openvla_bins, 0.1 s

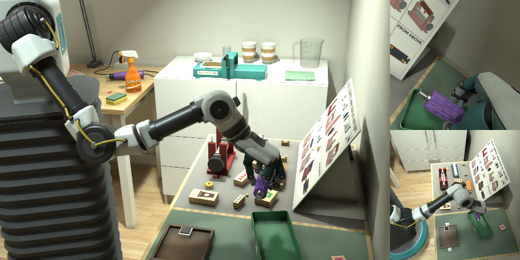R 165 126 1060, 4 91 42, 97 8 -25, 26, tips 15 26 124, 23 67 125, 6 67 125, -10 42 56, -22 42 51. Base. Camera 728, -4 -91 -42

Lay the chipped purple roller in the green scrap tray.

135 143 125 127 119 123 31 128 128 128 128 128 128 128 128 128 128 128 128 128 128 128 128 128 128
